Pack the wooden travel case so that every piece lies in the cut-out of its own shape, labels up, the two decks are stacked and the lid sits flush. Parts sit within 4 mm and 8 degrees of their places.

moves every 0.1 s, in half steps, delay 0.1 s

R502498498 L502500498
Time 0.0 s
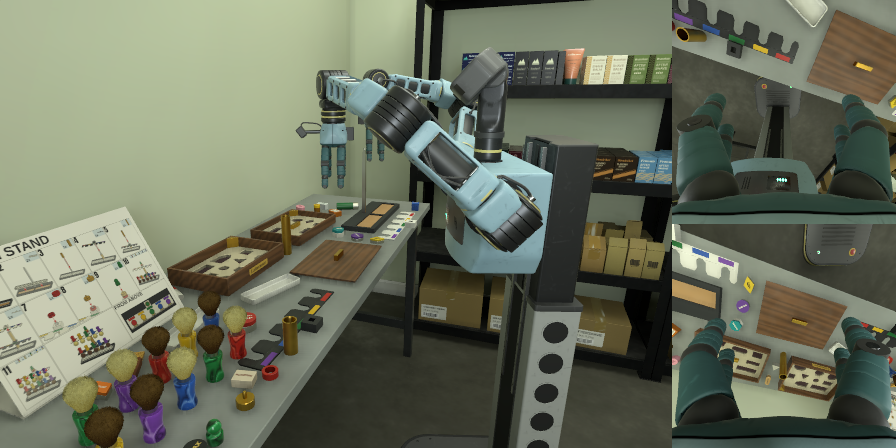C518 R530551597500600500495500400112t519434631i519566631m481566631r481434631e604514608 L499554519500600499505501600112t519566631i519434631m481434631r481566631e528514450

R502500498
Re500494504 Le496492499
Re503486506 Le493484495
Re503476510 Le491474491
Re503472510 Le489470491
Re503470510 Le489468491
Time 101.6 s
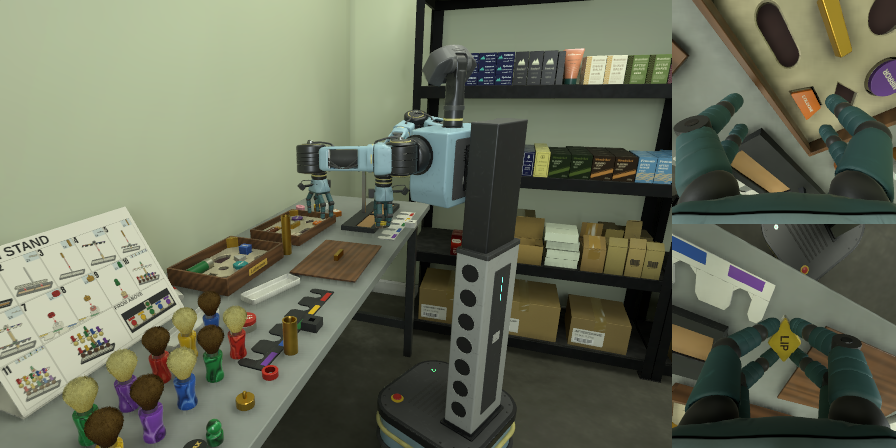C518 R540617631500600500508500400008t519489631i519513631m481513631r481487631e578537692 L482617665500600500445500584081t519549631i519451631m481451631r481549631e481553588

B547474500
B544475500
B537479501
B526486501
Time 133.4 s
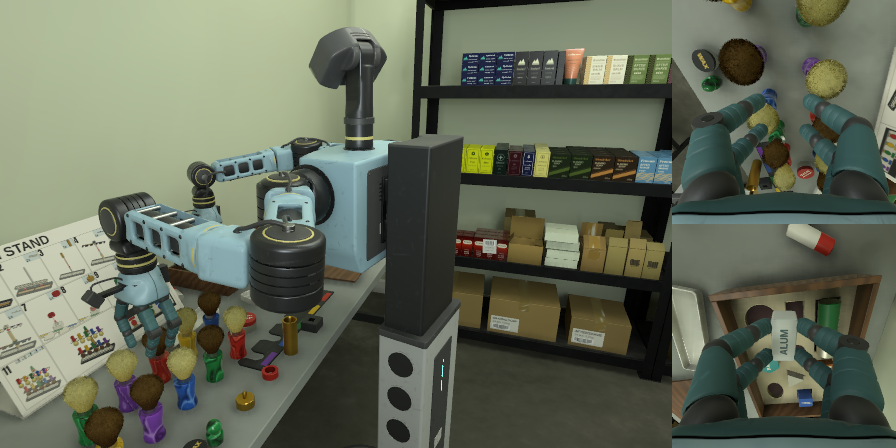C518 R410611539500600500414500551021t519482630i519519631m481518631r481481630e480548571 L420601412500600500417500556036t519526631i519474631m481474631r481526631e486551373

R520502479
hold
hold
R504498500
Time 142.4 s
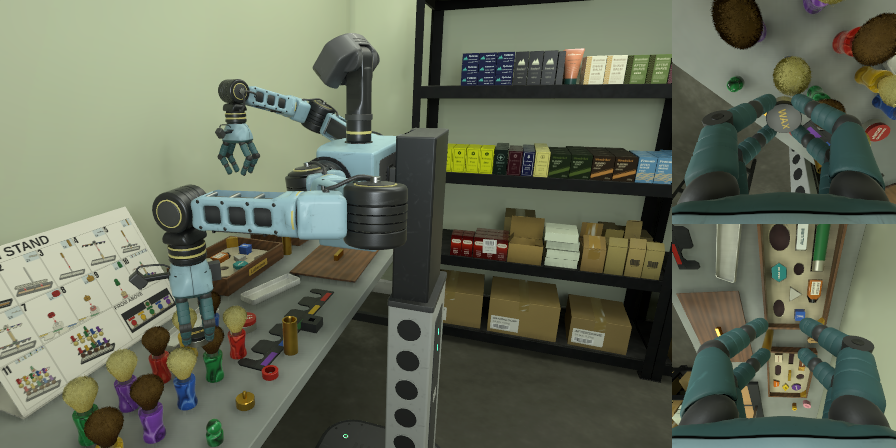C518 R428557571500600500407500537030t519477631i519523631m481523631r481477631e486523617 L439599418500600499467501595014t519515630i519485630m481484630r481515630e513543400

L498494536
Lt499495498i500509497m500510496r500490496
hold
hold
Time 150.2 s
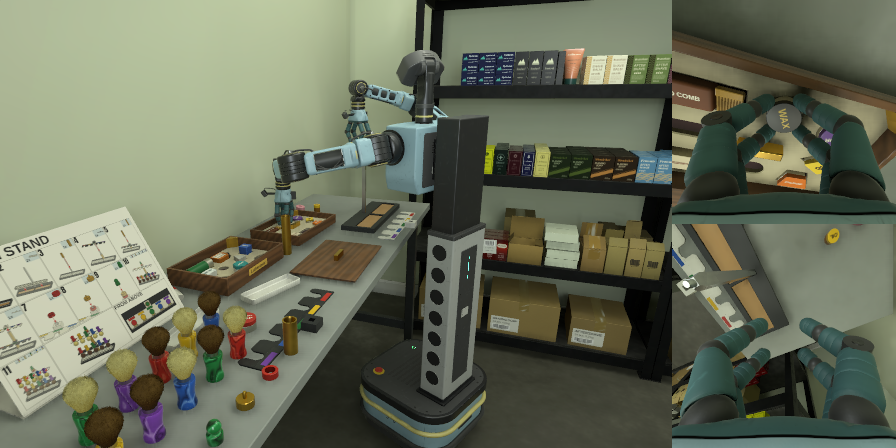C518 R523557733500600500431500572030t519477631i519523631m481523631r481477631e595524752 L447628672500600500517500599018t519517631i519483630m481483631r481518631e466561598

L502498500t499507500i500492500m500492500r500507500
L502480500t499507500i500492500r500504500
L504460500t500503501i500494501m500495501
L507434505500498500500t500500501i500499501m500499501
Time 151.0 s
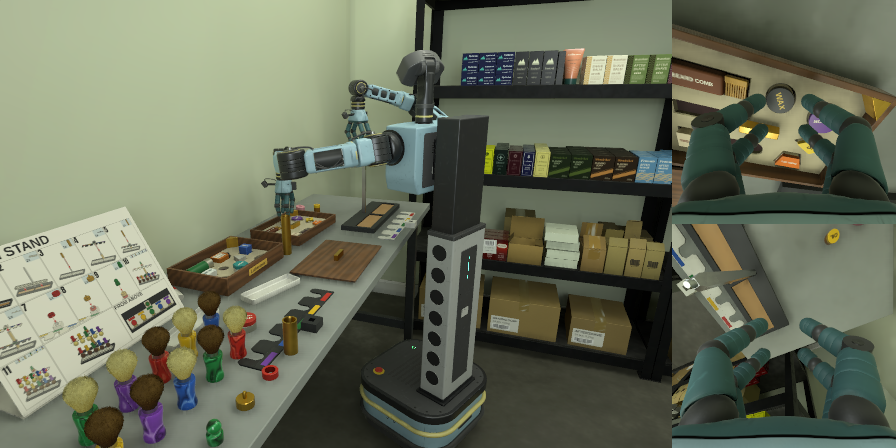C518 R523557733500600500431500572030t519477631i519523631m481523631r481477631e595524752 L449616675500600500515500599034t518524631i519475631m481475631r481525631e465558601

L569480617500482500500t500505500
L574490626500480500500
L576496628500480500500
L576502628500480502500
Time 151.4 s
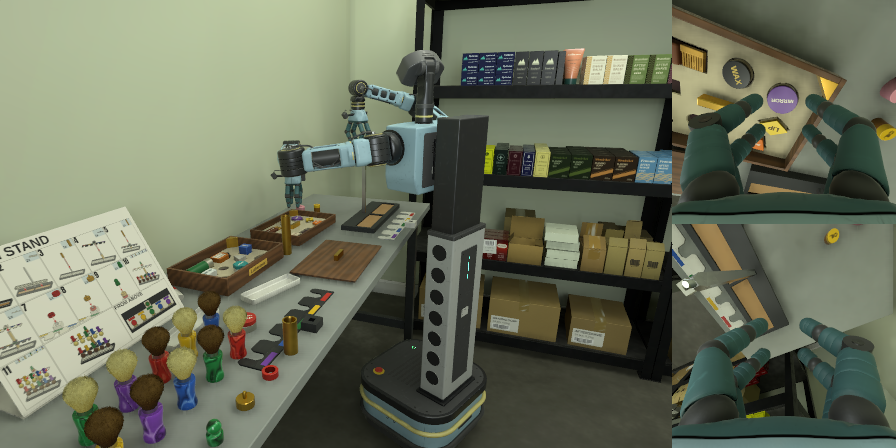C518 R523557733500600500431500572030t519477631i519523631m481523631r481477631e595524752 L457613690500600500507500600042t518529631i519471631m481471631r481529631e465559614

L576508628502482502500e534504629
L576514628502482502500e544500630
L574520628502482502500e556500628
L571524620502482500500e565506623
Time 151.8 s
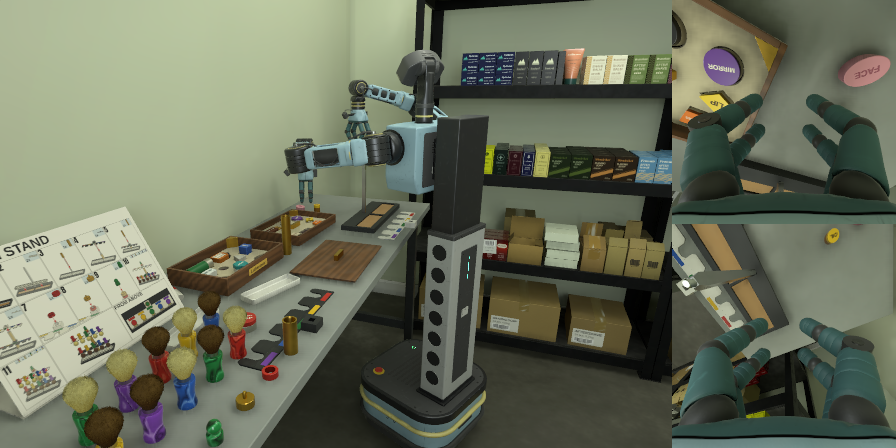C518 R523557733500600500431500572030t519477631i519523631m481523631r481477631e595523752 L470615713500600499495501600043t518530631i519471631m481471631r481529631e471560639

L566524611502482502500
L555522590502486502500
L541518568502490502500
L525512539502494502500
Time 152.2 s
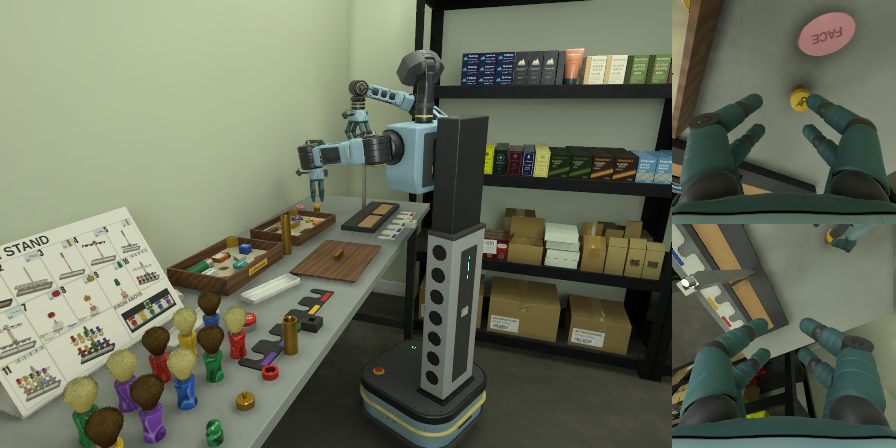C518 R524557733500600500431500572030t519477631i519523631m481523631r481477631e595523752 L480619730500600499486501599043t518530631i519471631m481471631r481529631e481561655

hold
hold
hold
L500500498
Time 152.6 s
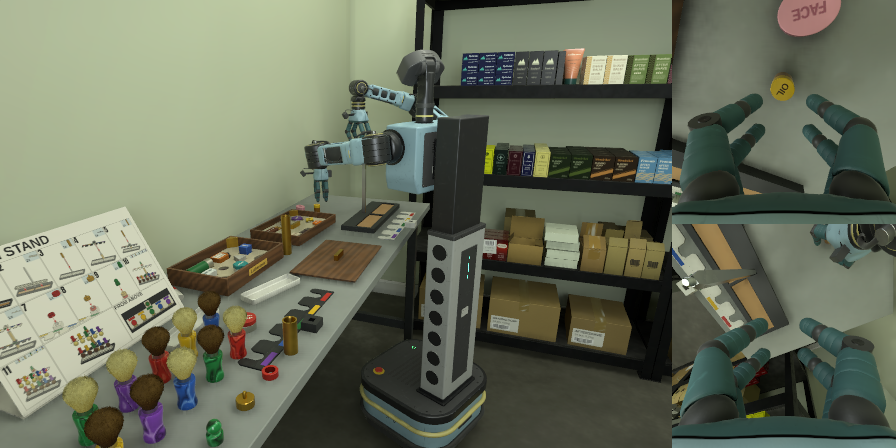C518 R524557733500600500431500572030t519477631i519523631m481523631r481477631e595523752 L482620734500600499485500599043t518530631i519471631m481471631r481529631e483561657

hold
hold
R505514507500506500500t500494500i500506500m500506500r500494500 L500510496
R508532517500512500500t500489500i500511500m500511500r500489500 L500520496
R516560534500524500500 L499530494
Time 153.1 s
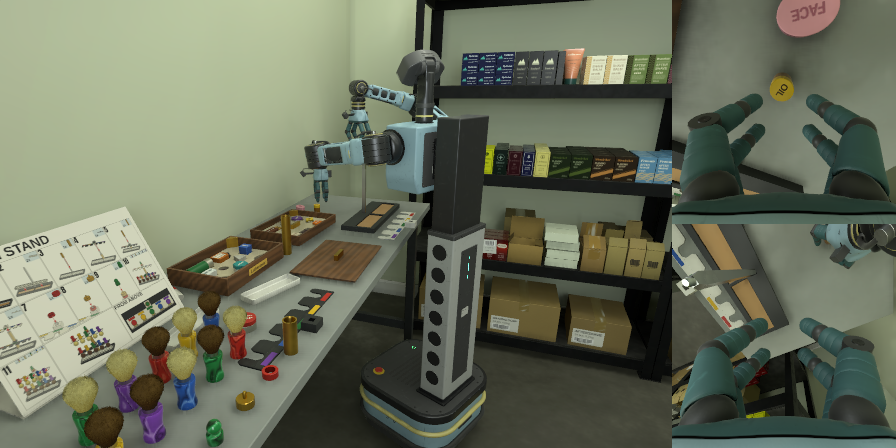C518 R524558734500600500432500573035t519474631i519525631m481525631r481475631e596524752 L482620734499600500485500599043t518530631i519471631m481471631r481529631e484561657

R522582550500532500500 L500532496
R526600561500540500500 L500532496
R528610565500542500500 L500528496t500493500i500506500m500506500r500495500
R530616567500544500500 L501522496t500498500i500502500m500502500r500498500
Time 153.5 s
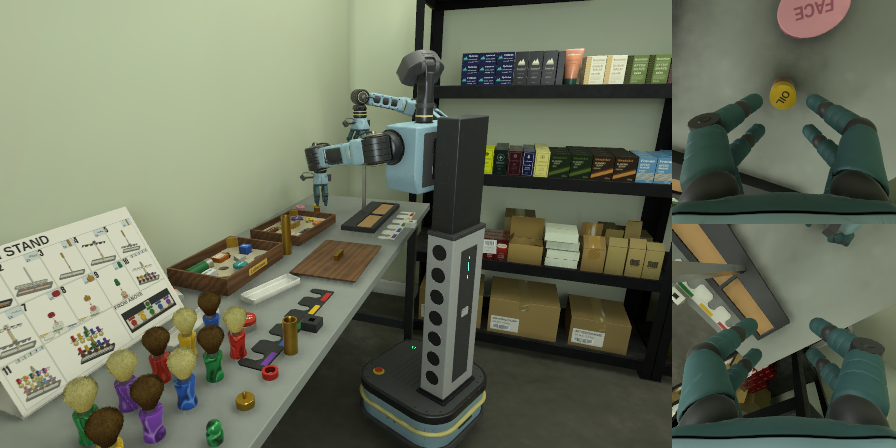C518 R527571742500600499445501583051t519466631i519534631m481534631r481466631e602531756 L481626733500600500485500599043t518530631i519471631m481471631r481529631e484564657

R531616569502544500500 L502514498t500494499i500508499m500508499r500492499
R531616569502546500500 L502508498t500494500i500505500m500505500r500496500
R531616569502546500500e532542512 Lm500505500r500496500
R531618569500546500500 Lt500495500i500504500m500504500r500496500
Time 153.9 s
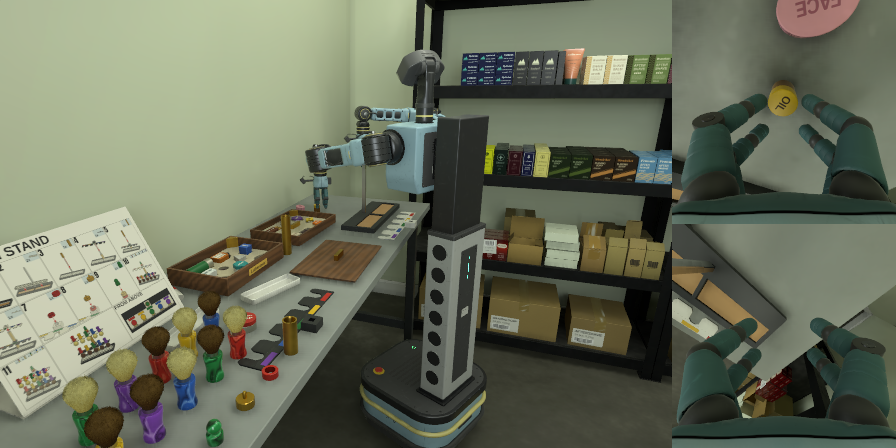C518 R531589753500600500466501594052t519466631i519534631m481534631r481466631e608539760 L481628733500600500485500599029t518522631i519477631m481477631r481523630e484565657

R529616569500546500500 Lt500497499i500504500m500504500
R528610565500544500500 Lt500500499i500499500r500496500
R525602559502540500500 L500496496t500497499i500503499r500499500
R522582548502532502500 L500482496t500493498i500509497m500507497r500493498
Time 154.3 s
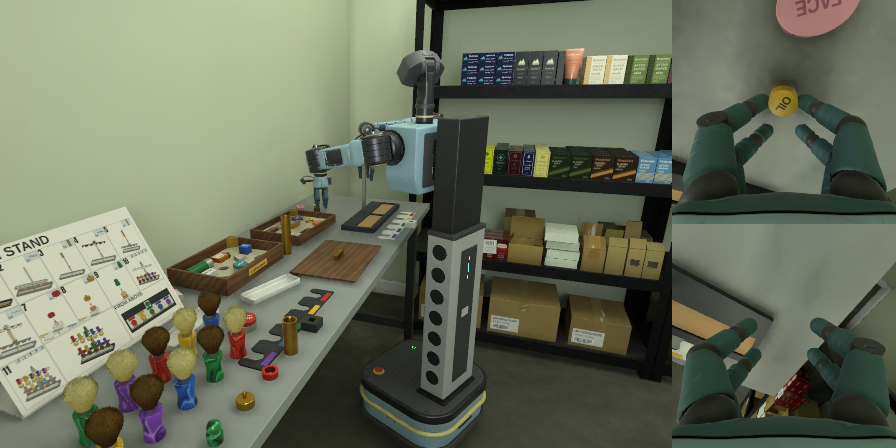C518 R535605762500600499488501599052t519466631i519534631m481534631r481466631e611544761 L482628733499600500485500599026t518520631i519478631m481481631r481520630e484565657

R517562536502524502500 L500464496t500489497i500516495m500513495r500488496
R511536521 L501438496t500489497i500518494m500514495r500486495
L501420496t500489497i500518494
L501420496
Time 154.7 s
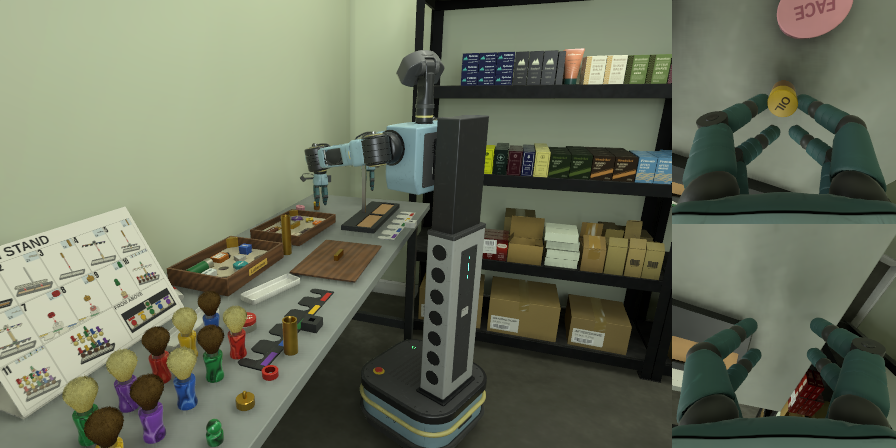C518 R537617769500600499503501600052t519466631i519534631m481534631r481466631e613548761 L481624733499600500485500599023t518519631i519479631m481491627r481511628e483563656

L502432498500500498500r500498499
L500456498t500490497i500516495m500501500r500499500
Lt500491497i500515495m500499500r500501500
Lt500492498i500513496m500498501r500502501
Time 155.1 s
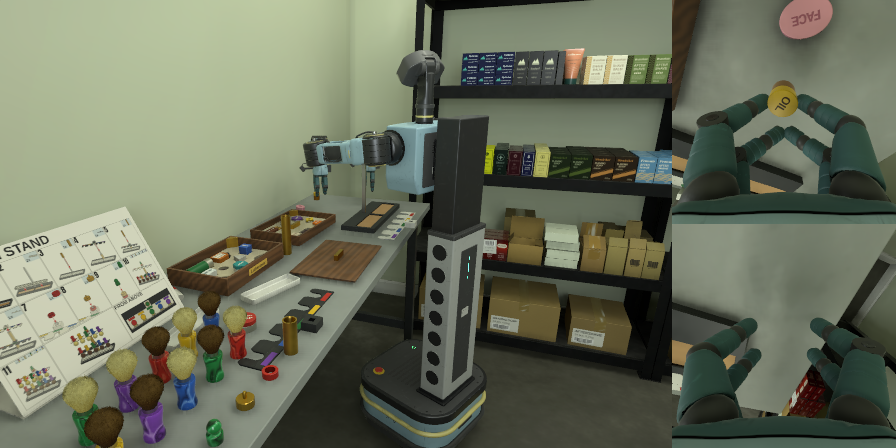C518 R538617770500600500504500600052t519466631i519534631m481534631r481466631e613549761 L481613733500600500484500599023t518518631i519479631m481494627r481508627e482558656

Lt500493498i500512496m500497501r500503501
hold
hold
hold
Lt500492497i500514496m500501500r500499500
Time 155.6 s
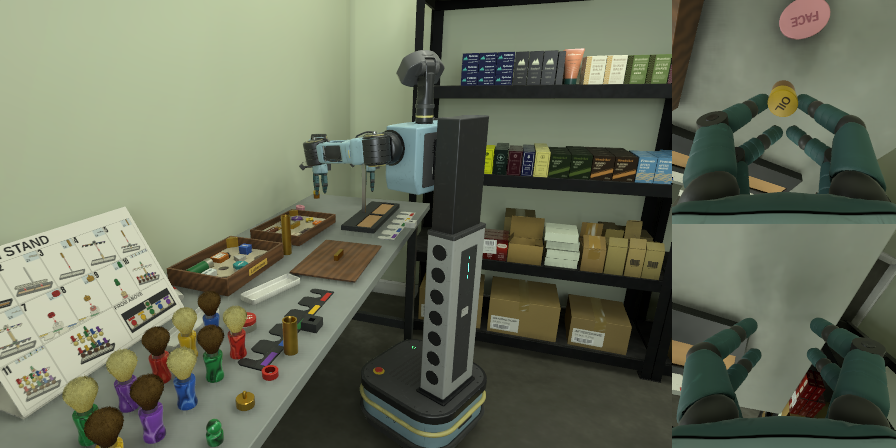C518 R538617770500600500503500600052t519466631i519534631m481534631r481466631e613549761 L481612733500600500484500599024t518519631i519479631m481491627r481510627e482558656

R497498494 L499500494
Lt500491497i500515495m500502499
Lr500498499
hold
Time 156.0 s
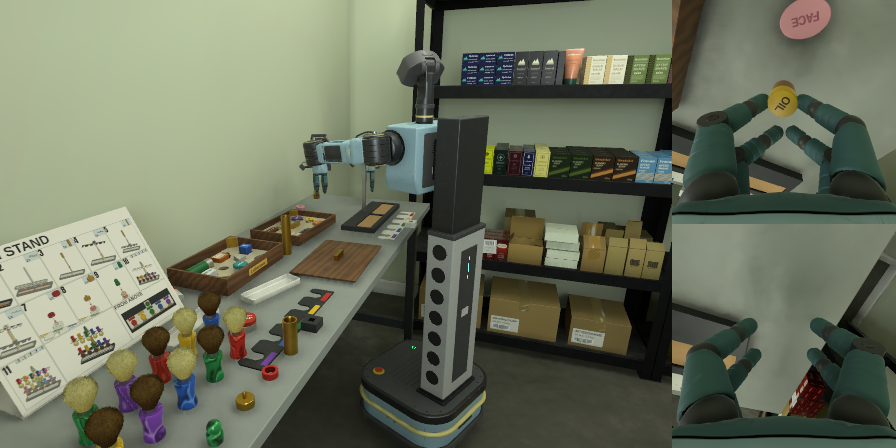C518 R537617769500600500504500600052t519466631i519534631m481534631r481466631e613549761 L481612733500600500484500599023t518519631i519479631m481492627r481509627e482558656

hold
B500500501
B501503508
B502509523
L497498494 B504515540
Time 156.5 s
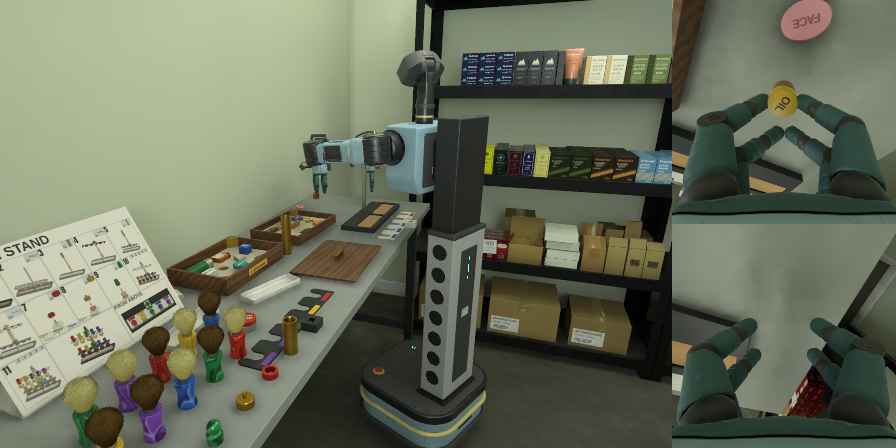C518 R535617769499600500502501600052t519466631i519534631m481534631r481466631e608549761 L480612732500600500483500599023t518519631i519479631m481493627r481509627e480558653

B505520554
B506524564
B507527571
B507527573
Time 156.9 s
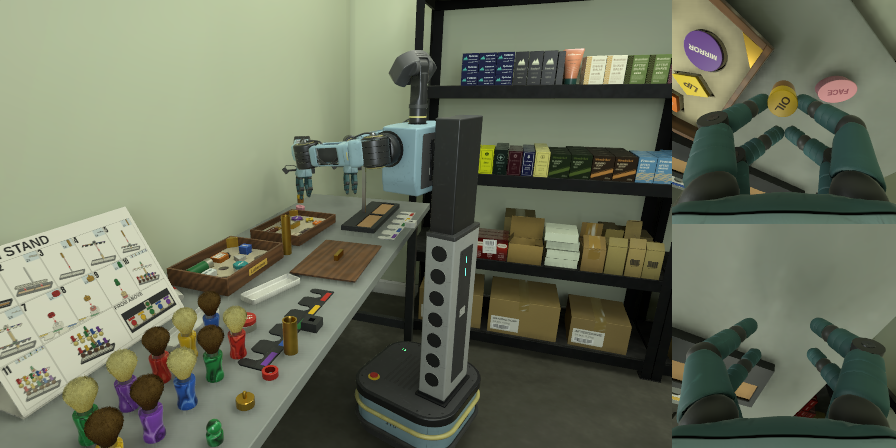C518 R511617756500600500489500599052t519466631i519534631m481534631r481466631e587549759 L461613712500600500470500595023t518519631i519479631m481493627r481509627e473558636

B506526571
B506523564
B505519553
B504514539
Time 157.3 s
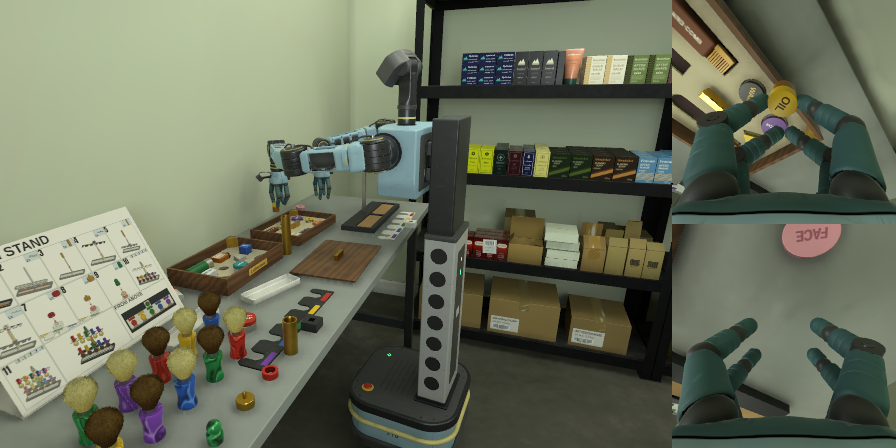C518 R480617733500600500469500595052t519466631i519534631m481534631r481466631e554549751 L440612679500600500451500587023t518518631i519479631m481493627r481509627e467558607

B502509523
hold
hold
hold
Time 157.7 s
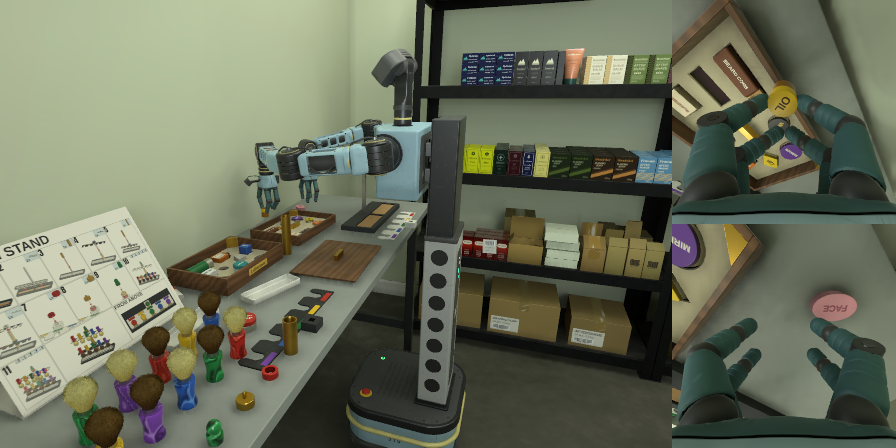C518 R469617722500600500462500592052t519466631i519534631m481534631r481466631e542549746 L433612665500600500445500583023t518518631i519479631m481493627r481509627e466558596

hold
hold
hold
hold
